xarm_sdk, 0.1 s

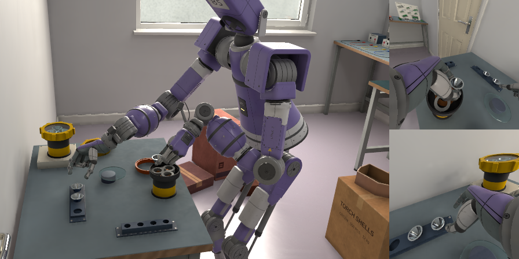R 652 -60 49, 48 47 -74, 69 -73 -1, 32, tips 15 14 125, 15 79 125, 6 43 74, -10 40 66. L 411 77 126, 59 -32 -74, -47 -88 0, 13, tips 15 -27 124, 15 -65 125, 7 -44 68, -10 -42 61. Base. Camera 880 1245 794, -42 -82 -40, -90 43 6
right.set_servo_cartesian([652.4, -60.2, 48.5, -179.5, -42.1, 43.2])
right.set_gripper_position(284)
right.move_thumb(15.1, 14.3, 124.6)
right.move_index(15.5, 79.4, 125.4)
right.move_middle(6.5, 43.3, 74.0)
right.move_ring(-9.8, 40.2, 65.6)
left.set_servo_cartesian([410.6, 77.2, 125.9, -180.0, -42.2, -28.1])
left.set_gripper_position(112)
left.move_thumb(15.1, -26.9, 123.9)
left.move_index(15.5, -65.1, 125.1)
left.move_middle(6.6, -43.8, 68.1)
left.move_ring(-10.0, -41.6, 60.6)
base.move(0.0, 0.0, 0.0)

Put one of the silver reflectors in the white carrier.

right.set_servo_cartesian([652.4, -60.1, 48.5, -179.5, -42.1, 43.2])
right.set_gripper_position(287)
right.move_thumb(15.2, 13.9, 124.6)
right.move_index(15.5, 79.5, 125.4)
right.move_ring(-9.8, 40.2, 65.7)
left.set_servo_cartesian([408.4, 77.7, 116.9, -179.9, -42.2, -28.1])
left.set_gripper_position(0)
left.move_thumb(15.2, -29.5, 123.5)
left.move_index(15.2, -61.7, 124.3)
left.move_middle(6.5, -44.0, 68.2)
left.move_ring(-10.0, -41.7, 60.5)
